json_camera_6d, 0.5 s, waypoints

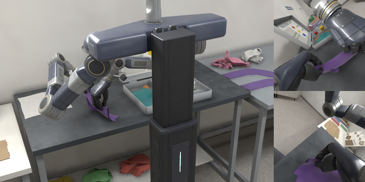R -175 80 1742, 3 89 45, -84 26 -47, 0, tips 16 37 125, 24 48 125, 8 49 127, -10 42 56, -22 41 51. L -261 4 1850, 10 87 49, -83 34 -44, 0, tips 15 -45 122, 23 -57 125, 6 -58 123, -11 -43 56, -22 -42 51. Base. Camera 924, -3 -89 -45
{"right": {"position": [-0.175, 0.080, 1.742], "rotation": [0.539, 0.363, -0.760, -0.842, 0.263, -0.471], "gripper": 0.000, "thumb": [0.016, 0.037, 0.125], "index": [0.024, 0.048, 0.125], "middle": [0.008, 0.049, 0.127], "ring": [-0.010, 0.042, 0.056], "little": [-0.022, 0.041, 0.051]}, "left": {"position": [-0.261, 0.004, 1.850], "rotation": [0.549, 0.358, -0.755, -0.830, 0.343, -0.440], "gripper": 0.000, "thumb": [0.015, -0.045, 0.122], "index": [0.023, -0.057, 0.125], "middle": [0.006, -0.058, 0.123], "ring": [-0.011, -0.043, 0.056], "little": [-0.022, -0.042, 0.051]}, "base": [0.000, 0.000, 0.000]}

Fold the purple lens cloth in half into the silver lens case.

{"right": {"position": [-0.154, 0.035, 1.730], "rotation": [0.503, 0.373, -0.780, -0.864, 0.247, -0.439], "gripper": 0.000, "thumb": [0.017, 0.060, 0.116], "index": [0.021, 0.038, 0.120], "middle": [0.005, 0.038, 0.120], "ring": [-0.011, 0.043, 0.056], "little": [-0.022, 0.042, 0.051]}, "left": {"position": [-0.232, -0.039, 1.843], "rotation": [0.506, 0.370, -0.779, -0.860, 0.286, -0.422], "gripper": 0.001, "thumb": [0.017, -0.055, 0.118], "index": [0.022, -0.048, 0.122], "middle": [0.006, -0.055, 0.122], "ring": [-0.011, -0.043, 0.056], "little": [-0.021, -0.041, 0.051]}, "base": [0.000, 0.000, 0.000]}
